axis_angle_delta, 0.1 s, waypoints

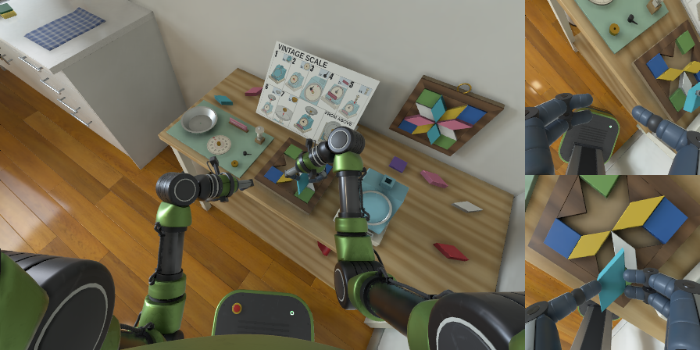R 531 -104 892, 10 4 -99, 16 -99 -3, 27, tips 0 -22 129, 12 22 131, -12 22 131. L 443 124 941, 37 -10 -92, 25 -95 20, 48, tips 0 33 130, 12 -32 131, -12 -32 131. Base. Camera 101 5 1621, 51 4 -86, 7 -100 0

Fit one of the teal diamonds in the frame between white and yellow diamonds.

right position: 2.4 1.7 -2.4; rotation: -0.31 0.75 0.59 6.0; gripper: 1.2; thumb: 0.0 1.0 -0.5; index: 0.0 -0.7 -0.3; middle: 0.0 -0.7 -0.3
left position: 0.0 0.0 0.0; rotation: 0.33 0.93 0.12 0.2; gripper: 4.8; thumb: 0.0 0.0 0.0; index: 0.0 0.0 0.0; middle: 0.0 0.0 0.0
base: 0.0 0.0 0.0
